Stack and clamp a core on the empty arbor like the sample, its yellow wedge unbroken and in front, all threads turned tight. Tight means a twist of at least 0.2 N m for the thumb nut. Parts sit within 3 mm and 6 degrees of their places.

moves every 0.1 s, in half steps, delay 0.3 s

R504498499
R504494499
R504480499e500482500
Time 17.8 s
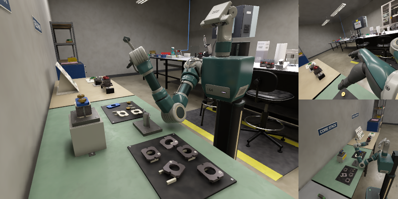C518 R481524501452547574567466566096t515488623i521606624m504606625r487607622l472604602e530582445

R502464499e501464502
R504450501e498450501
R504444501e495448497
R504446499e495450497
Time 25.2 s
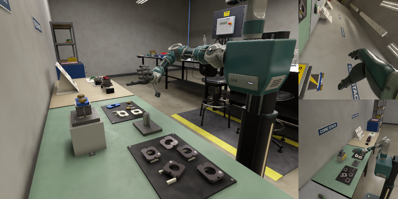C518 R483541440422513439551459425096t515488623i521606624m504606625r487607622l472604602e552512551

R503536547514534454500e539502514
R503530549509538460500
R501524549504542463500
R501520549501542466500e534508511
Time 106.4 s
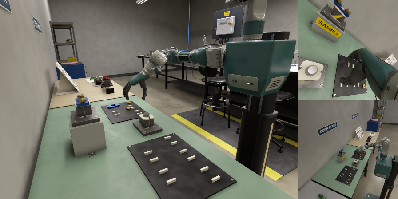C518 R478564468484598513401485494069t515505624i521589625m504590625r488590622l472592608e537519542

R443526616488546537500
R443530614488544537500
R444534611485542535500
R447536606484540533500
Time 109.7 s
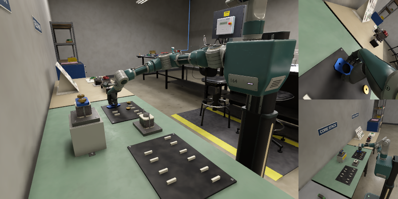C518 R437594521500600501431499572042t515515625i521572626m504572626r488571622l472571609e530526535

Rt501516497i500491498m500495499l500498500
hold
Rt500515498i500491499r500498500
hold
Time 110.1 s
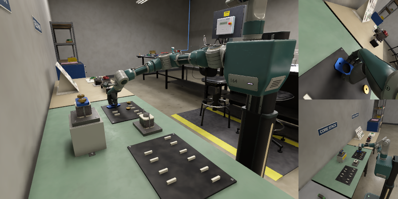C518 R437594521500600501431499572042t515517624i521574625m504574625r487573622l472570609e530527535

hold
R504488499
R504472499
R502446499501490502500
R505426496500480500500
R511404489500468500500
R523396471500458500500
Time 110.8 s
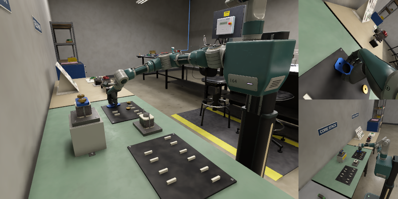C518 R437591521500600501430499572041t515517625i521573626m504574625r487573622l472570609e531525536

R542414442498452501500
R562446416498452499500
R571476399498454499500
R574492394499458498500
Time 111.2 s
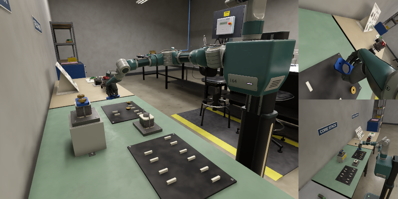C518 R440572517500600502415499552041t515517625i521574626m504574625r487573622l472570609e538520542

R576500393499460498500
R578500393498462499500
R578500393498462499500
R578500393498460499500
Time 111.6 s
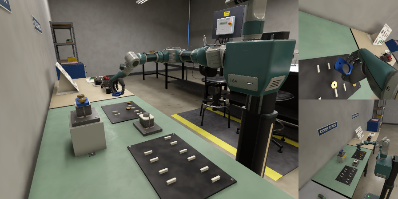C518 R454568497499600501403499523041t515517625i521573626m504574625r487573622l472570609e543518546

R576500393498460499500
R576500393498460499500t499516497
R576498393499460498500
R576498393499460498500
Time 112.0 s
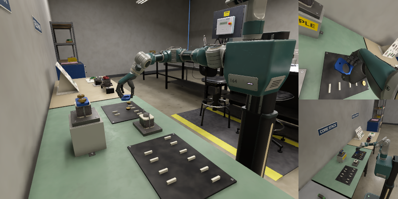C518 R470568476499600501400499495041t515517625i521573626m504574625r487573622l472570609e542519545

R573500398498464499500e464504475
R568502408498466499500e463498473
R551506432498474501500e472500475
R535512455500482500500e481508483
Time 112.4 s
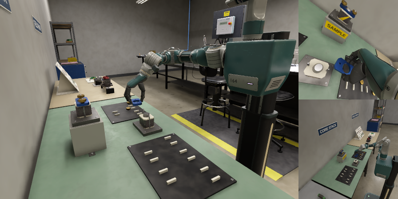C518 R485568454500600500405500468041t515517624i521573626m504574625r487573622l472570609e535521540

R519508478e492504494
R508502492e501506502
Re504504505
hold
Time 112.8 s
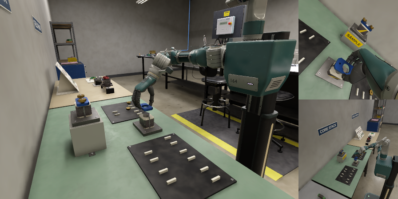C518 R495570442500600500412500452041t515517624i521573626m504574625r487573622l472570609e530522536

hold
R502508499
R502516501501504502500
R504520501
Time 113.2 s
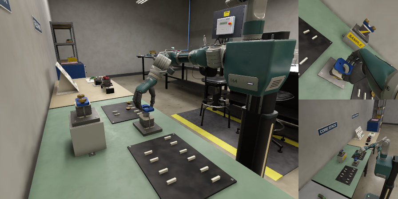C518 R495570442500600500412500452041t515517624i521573626m504574625r487573622l472570609e530522536

R504518499
R504520499
R502520499
R502518499
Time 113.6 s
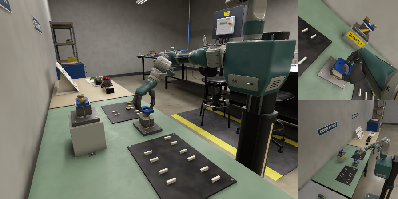C518 R495573442499600500411499454041t515517624i521573626m504574625r487573622l472570609e530523536

R504516499
R504510499
hold
hold
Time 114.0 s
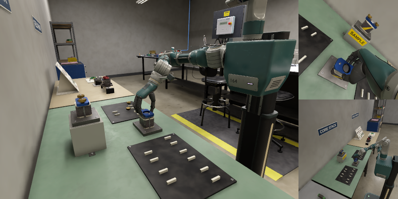C518 R495577442499600500411499454041t515517624i521573626m504574625r487573622l472570609e530524536

hold
Rt500508499i500496499m500498499r500499500
Rt500499500i500499500m500499500r500499500
Ri500501500m500501500r500501500l500501500
Rt500499500i500502500m500502500r500502500l500502500
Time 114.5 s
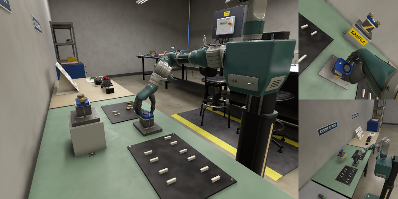C518 R495578442499600500411499454042t515517624i521574626m504574625r487573622l472570609e530525536

Rt500499500i500502500m500503500r500503500l500503500
R502494499t500498500i500503500m500503500r500504500l500504500
R502474499t500493500i500508500m500508500r500510500l500513500
R502450499t500488500i500513500m500512500r500514500l500519499
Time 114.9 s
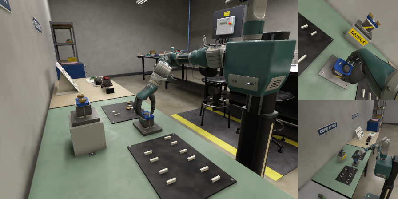C518 R495578442499600500411499454045t515515625i521576626m504576625r487575622l472572609e530524536

R503442497t500491500r500512499
R503448497
R502468499
R502486499m500501500
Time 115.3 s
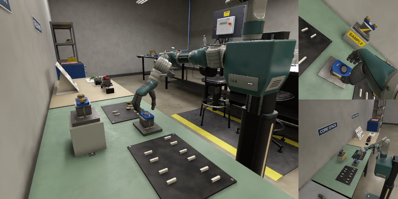C518 R495570442499600500411499454067t515506625i521587626m504587625r487588622l472590609e530523536

hold
hold
hold
Rt500498500i500503500m500501500r500498500
Rt500493500i501508500m501505500r500484497l501492502
